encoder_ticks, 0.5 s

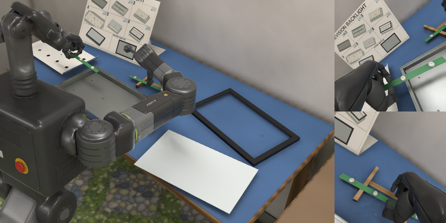R joints 92 13 -91 73 -128 66 -104, 645 8 43, 1 13 -99, 100 -8 0, 12, tips 18 28 106, 17 66 108, 6 43 74, -10 40 66, -21 39 59. L joints 96 70 -86 105 71 -61 34, 539 348 107, 0 -1 -100, -100 8 0, 2, tips 18 -34 106, 19 -58 108, 6 -44 66, -10 -41 59, -21 -41 54. Torso joints 212. Base. Camera -464 -760 971, 66 42 -63, 54 -84 0
3091,2197,1011,2879,597,2798,860,12,18,28,106,17,66,108,6,43,74,-10,40,66,-21,39,59,3138,2849,1075,3241,2853,1349,2438,2,18,-34,106,19,-58,108,6,-44,66,-10,-41,59,-21,-41,54,212,0,0,2048

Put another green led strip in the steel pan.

3091,2200,1010,2880,597,2797,859,11,18,28,106,18,65,108,6,43,74,-10,40,67,-21,39,59,3139,2846,1075,3241,2852,1348,2441,0,19,-38,104,19,-55,107,6,-44,67,-10,-42,59,-21,-40,54,212,0,0,2048
